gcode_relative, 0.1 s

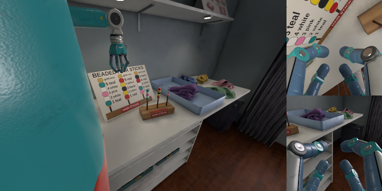R 320 -29 147, 85 53 0, 38 -61 -70, 30, tips 0 -22 123, 22 0 123, 0 21 123, -22 0 123. L 293 585 286, 1 0 -100, 100 -3 1, 25, tips 0 19 123, 19 0 123, 0 -19 123, -19 0 123. Base. Head 58 28. Camera 124 78 407, 47 75 -47, 85 -53 0

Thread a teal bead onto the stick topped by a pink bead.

T1 G91 G1 X0.0 Y0.0 Z0.0 A0.0 B0.0 C0.0 S29.4
T2 G91 G1 X-19.5 Y10.6 Z3.2 A-0.1 B0.2 C-2.4 S25.8
